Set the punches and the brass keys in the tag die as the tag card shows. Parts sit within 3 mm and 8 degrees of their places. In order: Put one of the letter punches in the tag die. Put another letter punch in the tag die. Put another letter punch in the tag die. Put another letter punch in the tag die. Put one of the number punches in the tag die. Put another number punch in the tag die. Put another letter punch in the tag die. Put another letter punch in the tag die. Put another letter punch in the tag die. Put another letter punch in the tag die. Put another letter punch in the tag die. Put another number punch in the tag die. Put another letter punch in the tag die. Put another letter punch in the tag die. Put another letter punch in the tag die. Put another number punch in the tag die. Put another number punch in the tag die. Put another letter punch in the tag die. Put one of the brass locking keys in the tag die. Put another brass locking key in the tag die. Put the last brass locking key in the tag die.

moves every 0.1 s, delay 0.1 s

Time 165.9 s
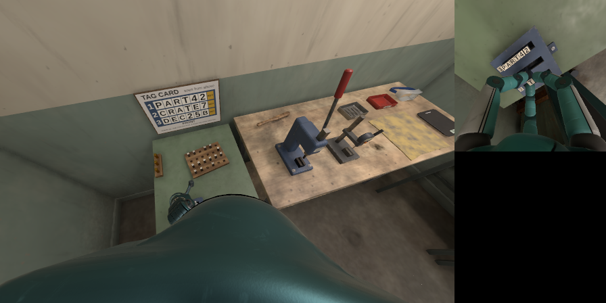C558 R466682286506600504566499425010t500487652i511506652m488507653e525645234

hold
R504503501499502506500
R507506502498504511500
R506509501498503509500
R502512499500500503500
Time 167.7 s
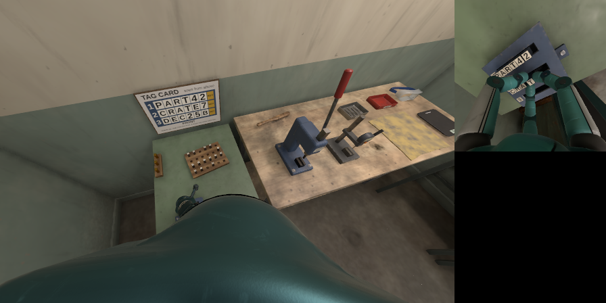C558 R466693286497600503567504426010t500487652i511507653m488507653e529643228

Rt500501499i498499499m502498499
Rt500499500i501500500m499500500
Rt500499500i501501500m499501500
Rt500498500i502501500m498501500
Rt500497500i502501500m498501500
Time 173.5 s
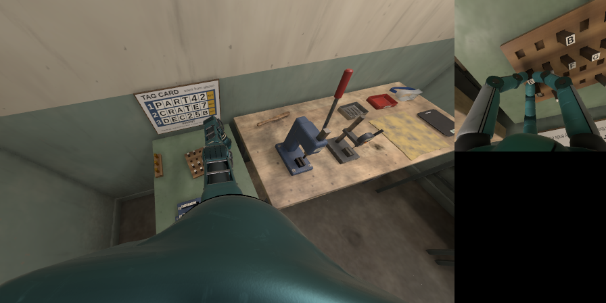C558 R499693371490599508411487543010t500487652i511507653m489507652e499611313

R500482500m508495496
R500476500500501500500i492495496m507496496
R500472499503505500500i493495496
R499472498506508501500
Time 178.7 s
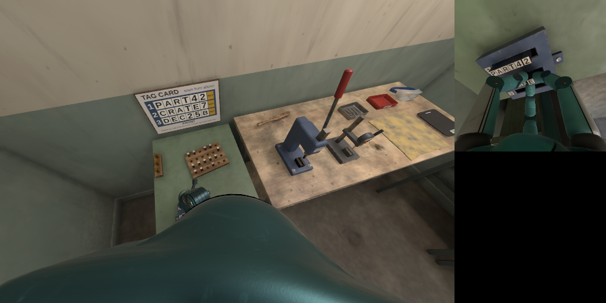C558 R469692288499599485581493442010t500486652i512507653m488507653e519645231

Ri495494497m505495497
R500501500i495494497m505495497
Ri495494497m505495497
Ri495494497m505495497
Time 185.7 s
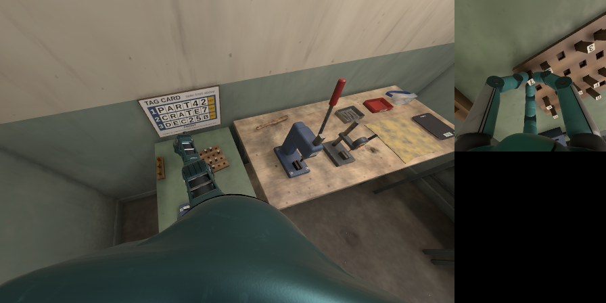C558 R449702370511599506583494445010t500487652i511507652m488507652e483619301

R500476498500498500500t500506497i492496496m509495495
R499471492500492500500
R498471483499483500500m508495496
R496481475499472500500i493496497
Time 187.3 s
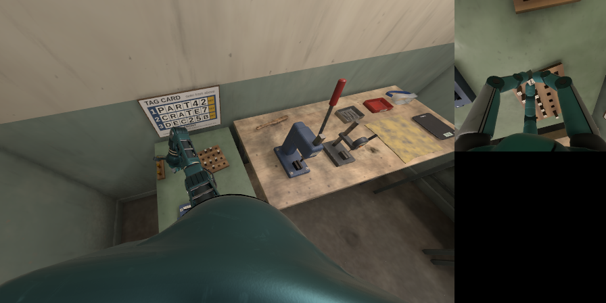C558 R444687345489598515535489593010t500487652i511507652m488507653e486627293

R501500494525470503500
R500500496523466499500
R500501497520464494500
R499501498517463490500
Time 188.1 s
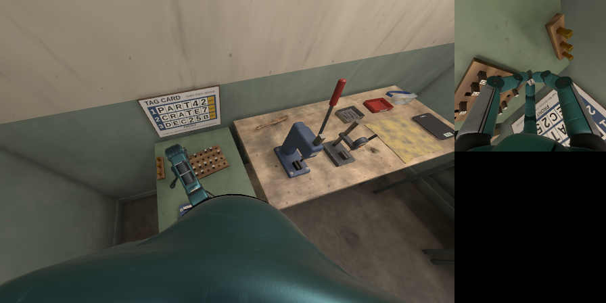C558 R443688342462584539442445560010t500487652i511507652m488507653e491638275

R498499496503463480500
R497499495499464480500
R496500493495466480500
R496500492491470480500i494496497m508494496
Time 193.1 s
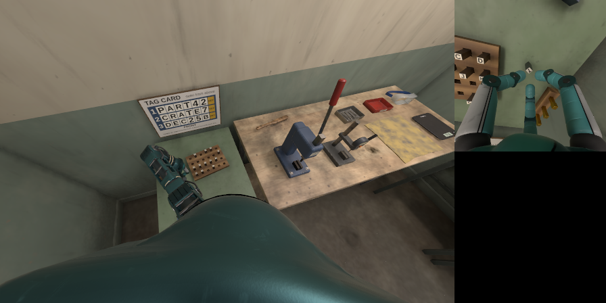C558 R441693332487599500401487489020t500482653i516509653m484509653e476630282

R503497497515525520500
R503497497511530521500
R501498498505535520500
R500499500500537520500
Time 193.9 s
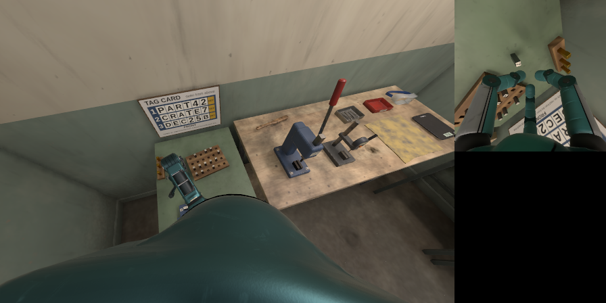C558 R441691332464584540454446571020t500482653i516509653m484509653e493641269

R500499500484537510500
R500499501481537507500
R499500501479536503500
R499501501478535498500
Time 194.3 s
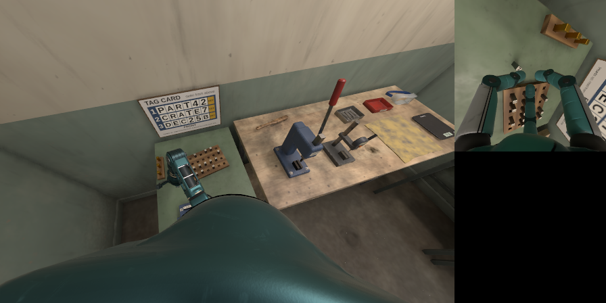C558 R441690332474590536501463593020t500482653i516509653m484509653e492640272

R498501502478532494500
R498501502478530491500
R499501501483530492500
R500502500492531496500
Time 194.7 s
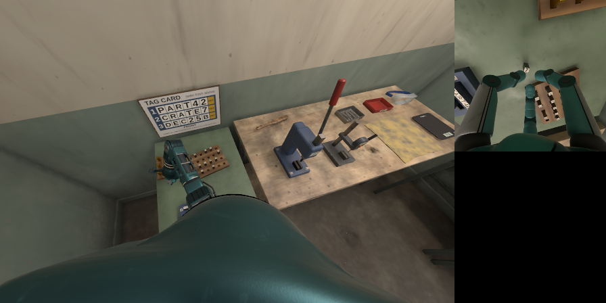C558 R441691332498599510550492586020t500482653i516509653m484509653e486632285

R500502499499530499500
R501502498501528500500
R500503498500524500500
R500505499500521500500
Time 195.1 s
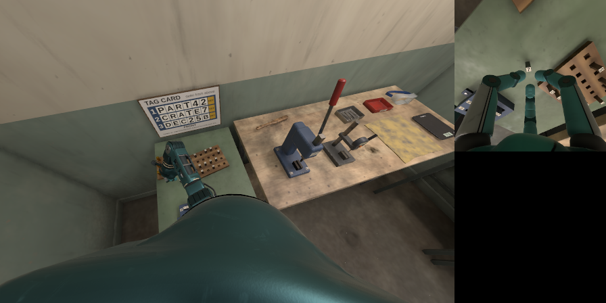C557 R441692332503600508581493559020t500482653i516509653m484509653e488635282

R500507501501517500500
R500510500501513500500
R500510500500508500500
R500509500500504500500
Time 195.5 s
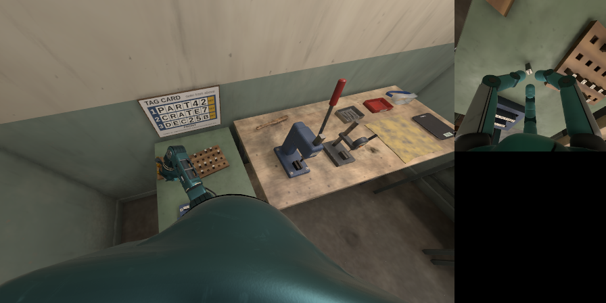C558 R441696332505600507591492541020t500482653i516509653m484509653e489637278

R500505500
R500502500
hold
hold
hold
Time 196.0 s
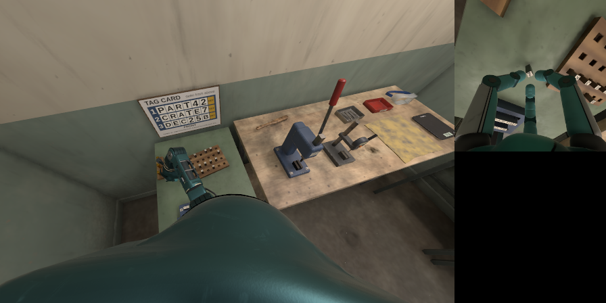C558 R441698332505600507591492540020t500482653i516509653m484509653e489637278

R500503500
R500507500
R500510500
R500510500
R500509500
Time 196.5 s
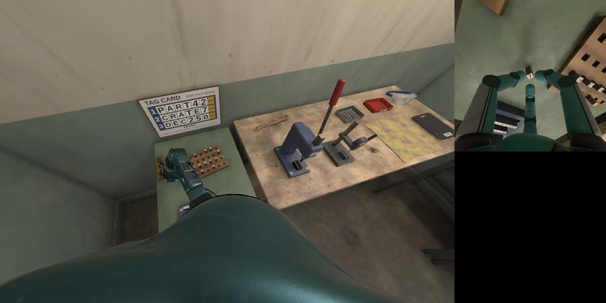C558 R441701332505600507591492540020t500482653i516509653m484509653e489637279

R500507500t500503500i497498500m503498500
R500505500t500505500i495497500m505497500
R500503500t500505500
Rt500505500i495497500m505497500
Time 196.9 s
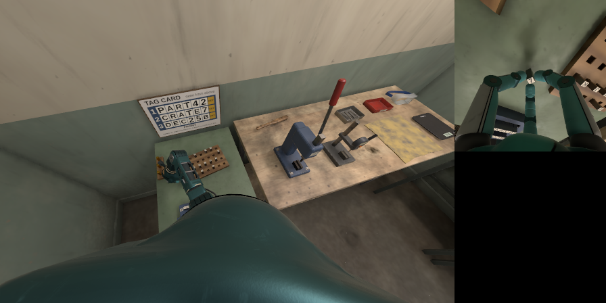C558 R441704332505600507591492540014t500485653i513508653m486508653e489636279

Rt500502499i498499499m502499499
Rt500505497i493496496m507496496
Rt500508495i489494493m511494493
R500500501i489493493m511493493
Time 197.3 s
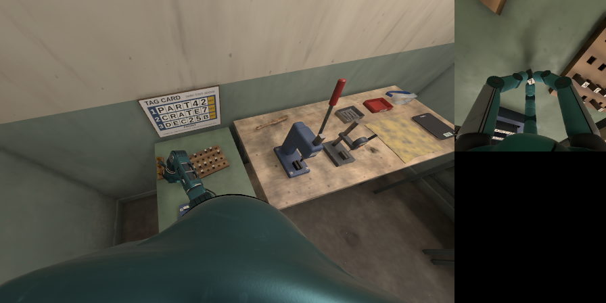C558 R441704332505600507591492540011t500486653i512507653m488507653e489636279

R500495501i490494495m510494495
R500489500t500507497i492495495m508495495
R500482499t500506497i492495496m508495496
R501475498i493496496m508495496
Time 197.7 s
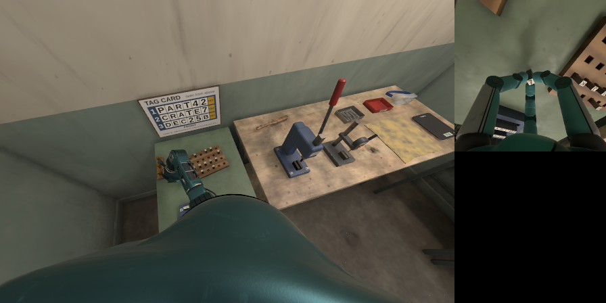C558 R441701332505600507591492540010t500486652i511506652m488507652e489637278

R504469494500504500500m507495496
R509468487500510500500
R519477473499520501500
R528489460498528501500
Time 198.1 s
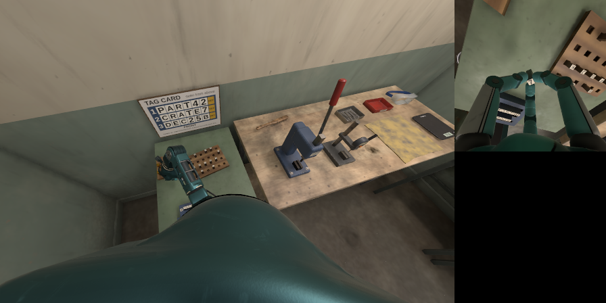C558 R444688328505600507595493530010t500486652i511507652m488507652e494641271

R532496455498532501500
R531498455499532501500t500505498i494496497
R528500458499529501500i494496497
R525500463499527501500i494496497
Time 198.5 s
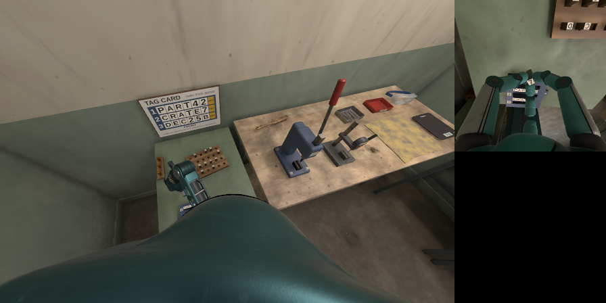C557 R457686309505600503599495484010t500486652i511507652m488507652e508647249

R522500467499524501500i494496497m506495497
R520501471499521501500
R518503475499518500500
R515504479499515500500
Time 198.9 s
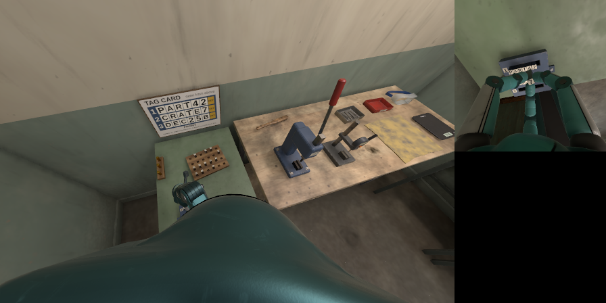C558 R467686295503600500587497451010t500486652i511507652m488507653e519645233

R511507484500511500500
R507510490500508500500
R504509495
R502507498500501500500t500506497i494495496m506495496
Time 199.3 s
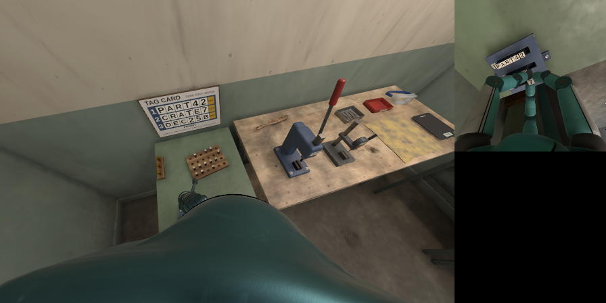C558 R471689289503600499579497438010t500486652i511507652m488507653e523644228

R500504499
Ri494495496m506495496
R500500500i494495497m506495497
Ri494495497m506495497
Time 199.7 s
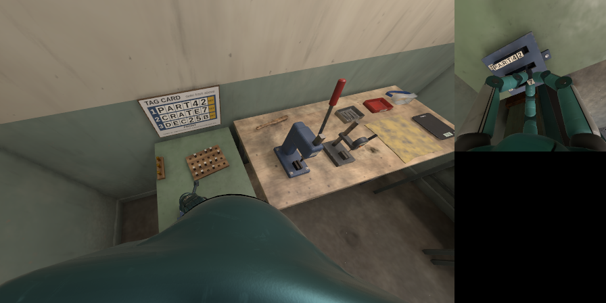C558 R472691288503600499578497438010t500486652i511507652m488507652e525644227

Ri494495497m506495497
R500502501499500499500i494495497m507495496
R500504502498499499500i494495497m507494496
R500508501i494495497m506494496
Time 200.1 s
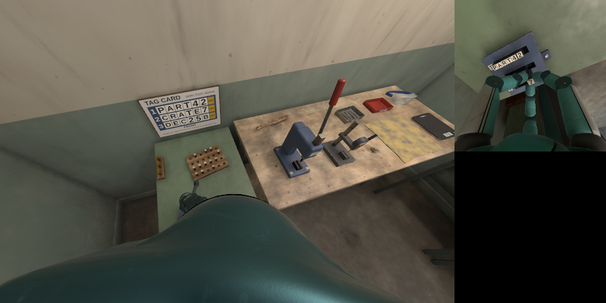C558 R472691288504600498578496438010t500486652i511507652m488507653e524644227

R500512500i494495497m506495497
R500513499i494495497m506494497
R500512499i494495497m506494497
R499511500i494495496m506494496
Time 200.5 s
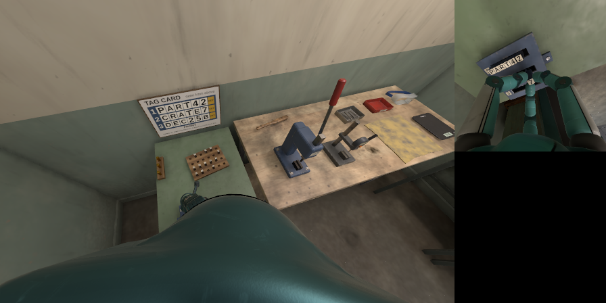C558 R472697288504600497579495438010t500486652i511507653m488507653e524644227

R499509500i494495496m506494496
R498507500i494495496m506494496
R498505499i494495497m506494496
R498504500t500505498i495495497m506495497
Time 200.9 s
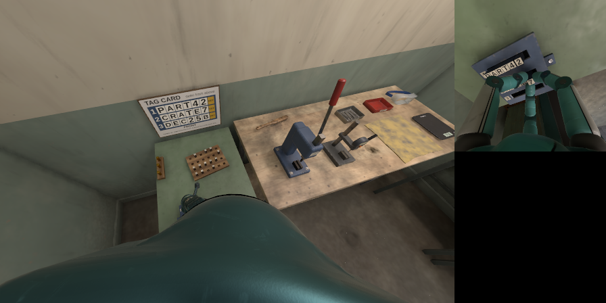C558 R471700288504600497579495439010t500486652i511506652m488507652e524644228

R499505500i495495497m506495497
Ri495495497m506494497
Ri495495497m506494496
Ri496496497m506494496
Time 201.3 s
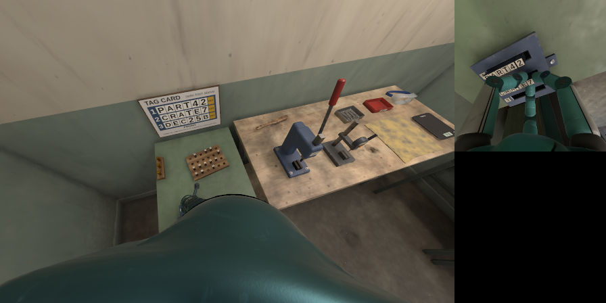C558 R471701288504600497579495438010t500486652i511506652m488507652e524644228

Ri496496497m506494496
Rt500504498i497497498m505495497
Rt500501500i499499500m502498500
Rt500499500i501500500m499500500
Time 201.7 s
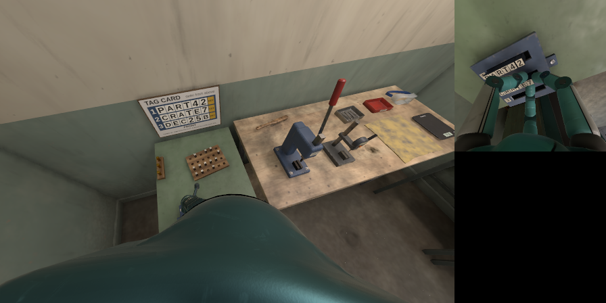C558 R471701288504600497579495438010t500486652i510506652m488507652e524644228

Rt500499500i501501500m499501500
Rt500498500i502501500m498501500
Rt500498500i503501500m498501500
Rt500497500m498501500
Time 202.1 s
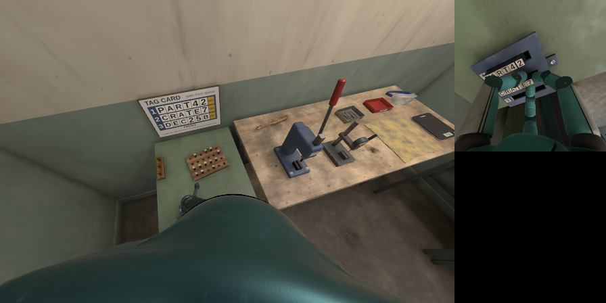C558 R471702288504600497579495438013t500484653i512507652m486508653e524644228

Rt500499500i502501500
Ri502501500
Rt500500499
R500499500t500499500i502501501
R500495500t500499500
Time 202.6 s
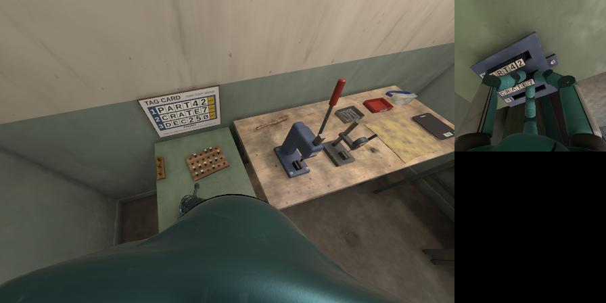C558 R471701288504600497579495438019t500482652i515509652m484509653e524644228

R501490500i501501500
R501483501501500499500
R502477503502497497500
R508475512506490493500
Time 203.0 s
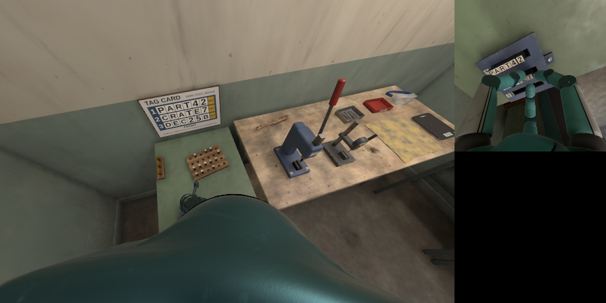C558 R471694289506600499580495440020t500481652i516509652m484509653e524644228

R514475522511482488500
R516477533516476483500
R516479541518473480500
R513480545517472479500
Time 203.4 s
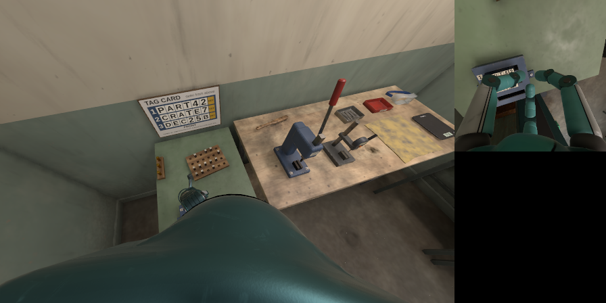C558 R478684303524594525593485467020t500481652i516509652m484509653e520645232

R510478547516472478500
R506478547515472477500
R502478547513472477500
R498479547511471476500
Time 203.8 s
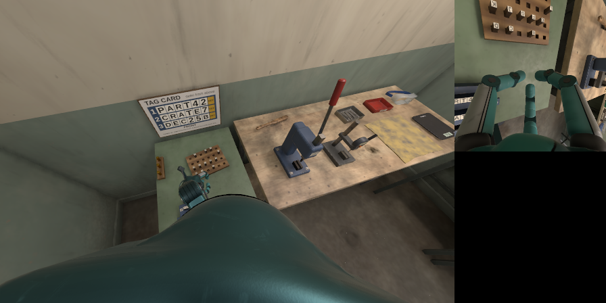C558 R481674324535574558590457500020t500481652i516509652m484509653e513646241

R494481547509469474500
R490485546507468473500
R487490543504468473500
R484497539500468474500
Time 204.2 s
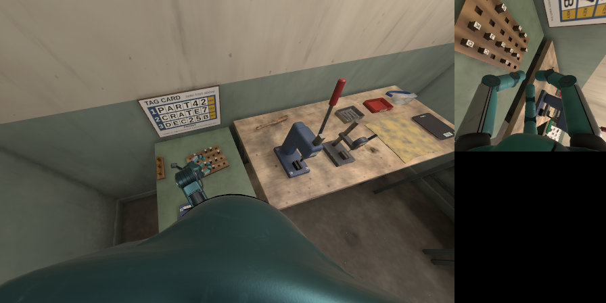C558 R478667343529555578564428527020t500481652i516509652m484509653e507646249

R482503535497468475500
R480509531494467475500
R480515527491467476500
R481520521487467478500
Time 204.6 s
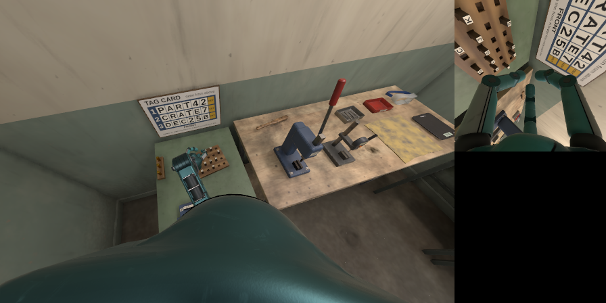C558 R470670358509553584513415552020t500481652i516509652m484509653e500644262

R481524515484467479500
R484527509482468481500
R486529504479469483500
R490527497476470485500
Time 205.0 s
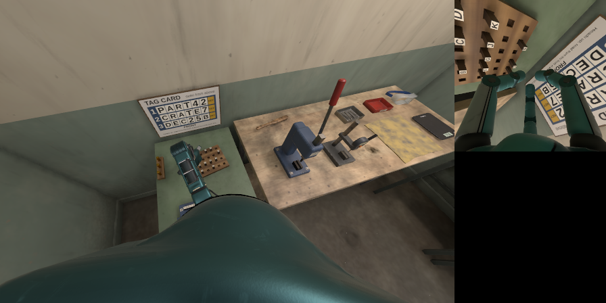C558 R461683363488575565454438564020t500481652i516509652m484509653e491637280

R493524492475472487500
R497520488475476489500
R500515484476480491500
R503510481477484493500
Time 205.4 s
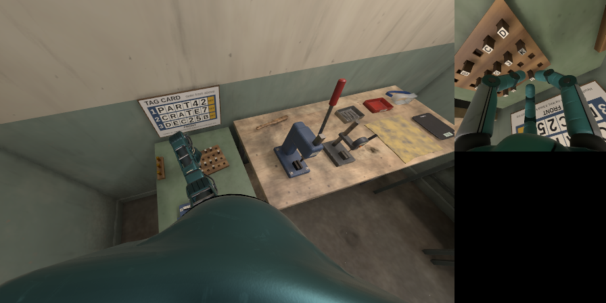C558 R459693357485595527423472557020t500481652i516509652m484509653e485627293

R505506480478487494500
R506503479480490494500
R507501479483493495500
R507501482487496497500
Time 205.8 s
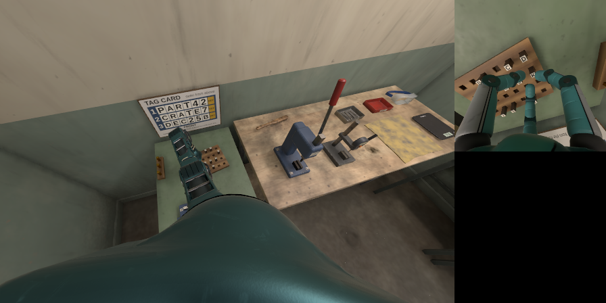C558 R461695348491600499414493550020t500481652i516509652m484509653e481618301

R506502486491498498500
R504503491495499499500
R502504494
hold
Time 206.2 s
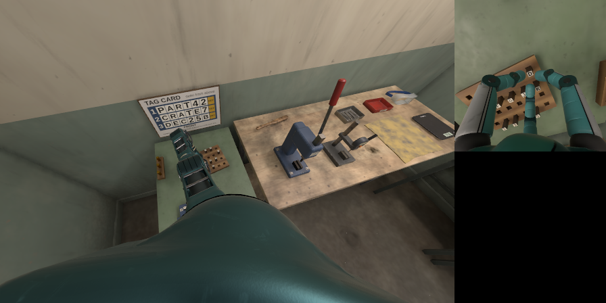C558 R464696343493599487412501548020t500481652i516509652m484509653e480614304

R500501499
hold
hold
R500504500502501501500
R500508500503502502500
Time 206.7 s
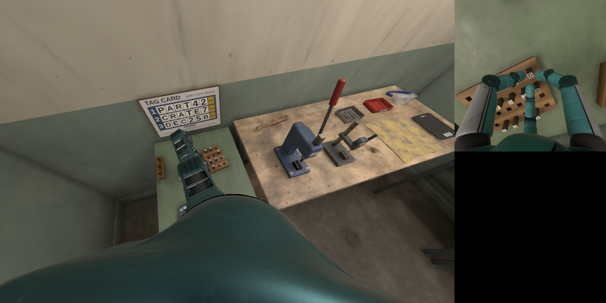C558 R464697342493599488412500548020t500481652i516509652m484509653e481616303

R501510500503502502500
R500510500503501501500
R500509500
R500507500t500503500i498499500m503498499
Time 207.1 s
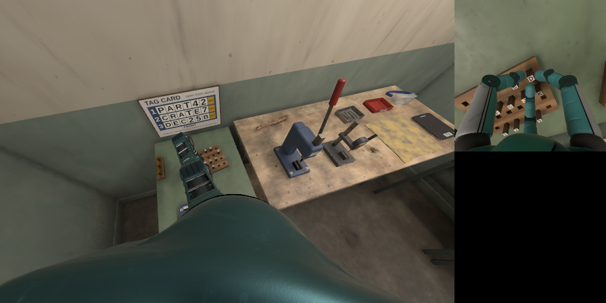C558 R464701342491599492413496549020t500481652i516509652m484509653e481618301

R500505500t500505500i496498500m505497499
R500503500t500505500m505497500
R500502500t500505500i496498500m504498500
Rt500501499i499499499m501500499
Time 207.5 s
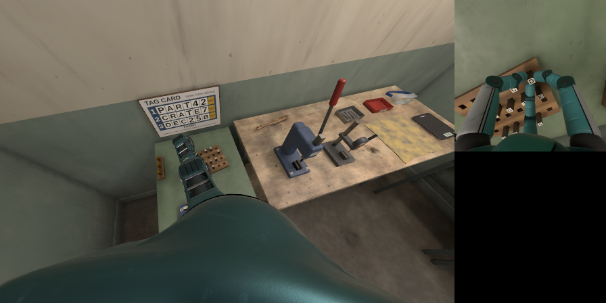C558 R464703342491599492413496549013t500485653i514508653m488507653e481617302

Rt500504498i495497497m505497497
Rt500507496i491495494m509495494
R500499500t500508496i490494494m510494494
R500495501t500507497i492495496m509495495
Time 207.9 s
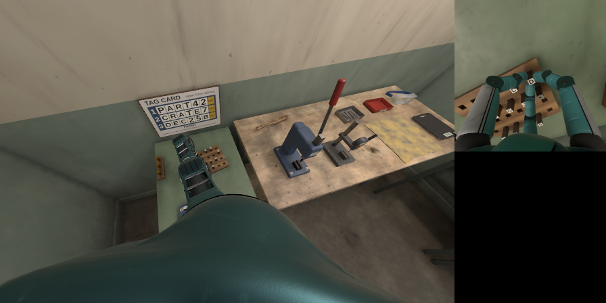C558 R464703342491599492413496549010t500486652i512507651m489506652e481617302

R500490501499500500500t500506497i493496497m507496496
R500483500496499499500
R499478501494496498500i494496497m506496497
R493475508495492500500t500505498
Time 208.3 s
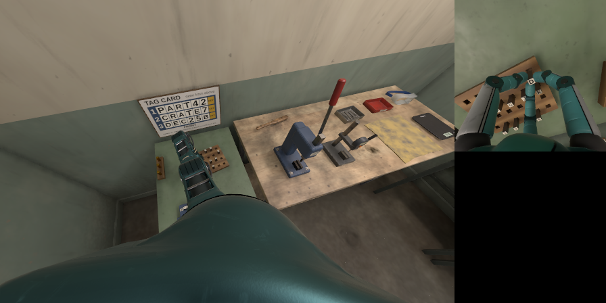C558 R463696343493599487412500547010t500486652i512507652m489506652e480615304

R486476514498488505500
R480483517503483511500
R477491516508480515500
R476493514512477518500i495497497m506497497
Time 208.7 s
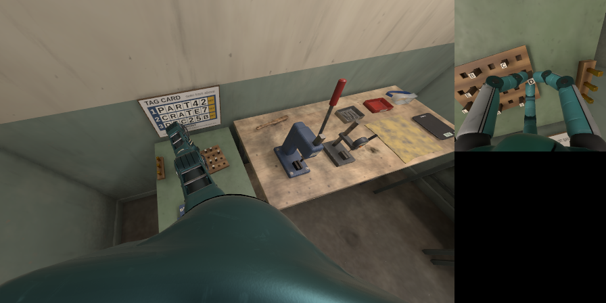C558 R457689348484598486405489529011t500486652i512507652m489506652e478611306

R476491507514472519500
R478489499515468517500
R482487490515465514500
R486487481515463511500
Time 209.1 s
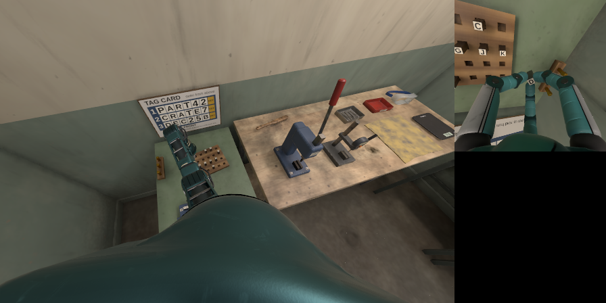C558 R445684349462592493411462474011t500486652i513507651m489506652e484628291

R491488473515462507500
R497490467515463504500
R502492461515462501500
R506495456515462498500
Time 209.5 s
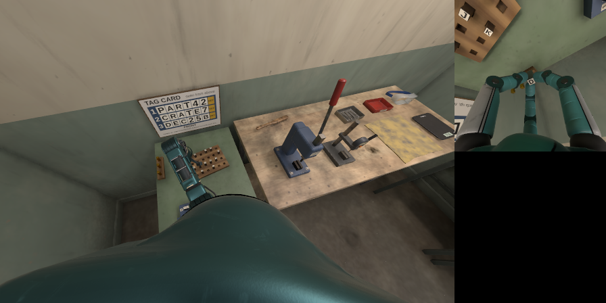C558 R443680338460591492439466428011t500486652i513507651m489506652e489637278

R509498451514462496500
R511502448513463494500
R513504448511465492500
R514505449509467491500
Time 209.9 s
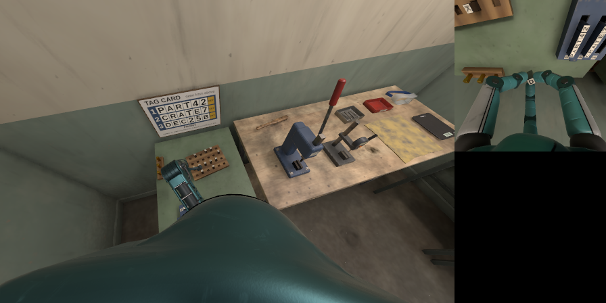C558 R448680313475596492494490401011t500486652i513507651m489506652e502646254

R514507451508468491500
R514508454507470492500
R512508457506472492500
R510507461505474493500
